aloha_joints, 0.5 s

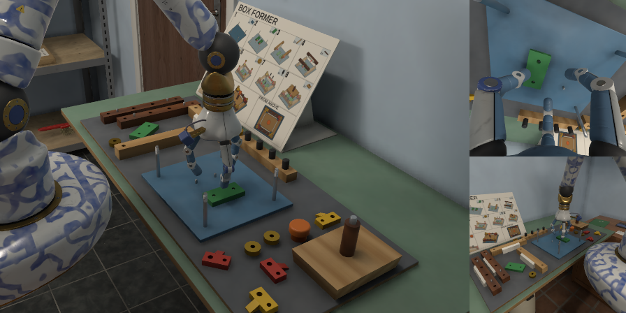R joints -35 35 -46 122 41 39 -118, 445 -20 68, 1 1 -100, 20 98 1, 64, tips 0 -40 146, 35 20 147, -35 21 147. Torso joints 580. Base. Camera 1 -744 609, 48 71 -51, 84 -54 3
[-0.604, 0.608, -0.795, 2.128, 0.722, 0.685, -2.056, 0.45, 0.000, -0.040, 0.146, 0.035, 0.020, 0.147, -0.035, 0.021, 0.147, 0.580, 0.000, 0.000, 0.000]

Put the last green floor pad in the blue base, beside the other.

[-0.911, 0.701, -0.980, 2.123, 0.877, 0.785, -1.240, 0.45, 0.000, -0.040, 0.146, 0.035, 0.020, 0.147, -0.034, 0.020, 0.147, 0.580, 0.000, 0.000, 0.000]
